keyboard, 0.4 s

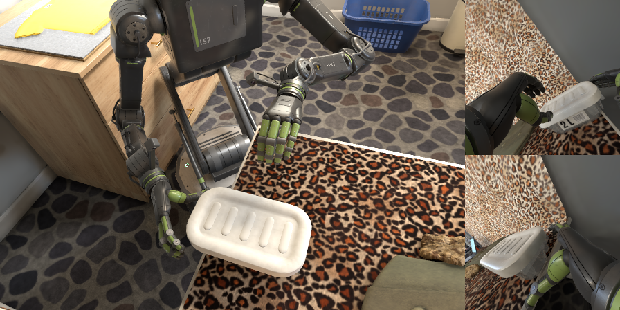R -127 628 335, 91 30 -30, -25 -17 -95, 96, tips 15 -36 106, 21 130 107, 4 131 108, -13 131 104, -30 123 86. L 30 508 415, -24 68 -70, 23 74 64, 47, tips 15 -16 125, 21 -78 125, 4 -78 125, -12 -78 122, -27 -81 110. Camera 676, -7 77 64, 100 9 0

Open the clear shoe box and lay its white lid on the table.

R> d21 f3 s9 thumb 0 7 6 index 0 -4 2 middle 0 -2 1 ring 0 -6 6 little 2 -6 7 L> s1
